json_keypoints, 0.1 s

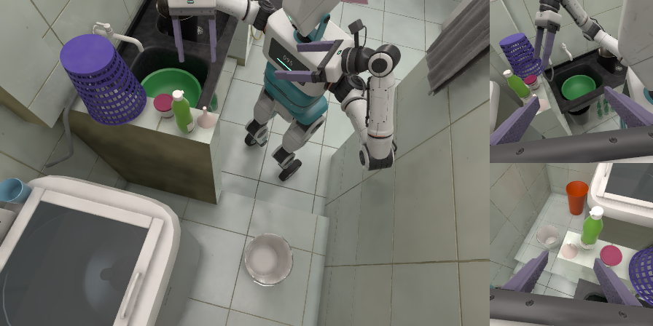R 472 -122 1346, 35 48 -80, 72 -69 -10, 90. L 289 97 1397, 26 -81 -52, -96 -27 -7, 128. Camera 810 412 2021, -29 -23 -93, -75 66 7
{"right": {"points": [430.5, -180.2, 1442.8, 432.7, -84.5, 1351.9, 512.0, -159.9, 1340.9]}, "left": {"points": [257.1, 193.8, 1460.1, 217.4, 76.8, 1392.1, 359.6, 116.3, 1402.2]}}

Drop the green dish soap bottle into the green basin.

{"right": {"points": [458.0, -144.9, 1449.0, 468.5, -55.3, 1352.6, 536.8, -141.1, 1343.2]}, "left": {"points": [257.1, 193.8, 1460.1, 217.3, 76.8, 1392.2, 359.6, 116.2, 1402.2]}}
